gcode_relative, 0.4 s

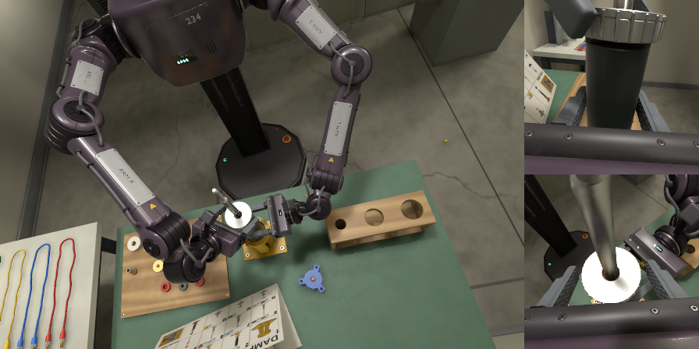R 550 -22 1019, -57 48 -67, 65 76 0, 88. L 548 -24 929, -10 -99 -10, -100 10 0, 60. Base. Camera 816 133 1745, -44 -8 -89, 25 95 -21

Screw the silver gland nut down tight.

T1 G91 G1 X-0.2 Y0.2 Z1.1 A0.1 B-0.4 C2.2 S59.5
T2 G91 G1 X-0.3 Y-0.5 Z0.2 A0.0 B0.0 C0.0 S49.8
